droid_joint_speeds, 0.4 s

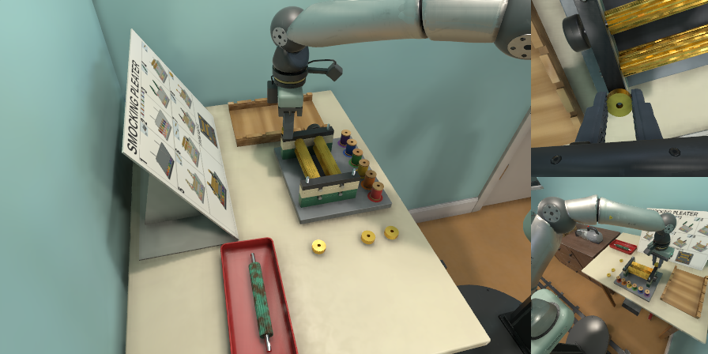R joints 15 51 -36 69 29 69 142, 571 -359 100, 0 0 -100, 22 98 0, 23. Torso joints 458. Camera 761 275 612, -15 -69 -71, -98 22 -1

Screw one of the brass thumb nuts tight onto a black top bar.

[0.23, -0.11, 0.46, -0.01, -0.39, -0.08, -1.98, 0.68, 0.000]
